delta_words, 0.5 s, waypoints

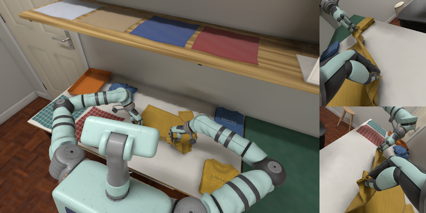R 109 735 441, -10 98 -16, -85 0 53, 0, tips 14 32 105, 18 43 106, 4 46 105. L -100 783 550, -8 98 -21, -92 1 40, 0, tips 10 -34 103, 18 -42 105, 6 -47 105. Base. Camera 1641, 4 74 67, 100 -5 0

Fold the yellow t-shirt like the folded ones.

R right 19 up 4 away 47 tipnear 3 ccw 5 tipleft 3 close 1t505538476i496472483m500487493 L right 9 up 3 away 20 tipnear 4 tipleft 2t509465476i496527483m499513494 B500500500
